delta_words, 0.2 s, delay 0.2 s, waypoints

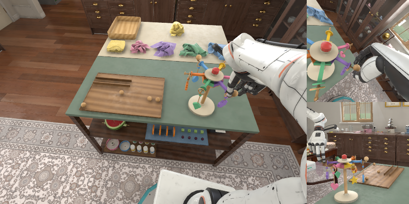R 371 517 460, -1 100 1, 93 1 38, 26, tips 21 44 176, 34 89 178, 9 91 177, -14 61 79, -31 59 72. Base. Camera 1588, 0 79 62, 100 0 0

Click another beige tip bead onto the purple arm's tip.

R up 4 close 1t501501499i500500500m501499499r500500500l501500500 B499501500
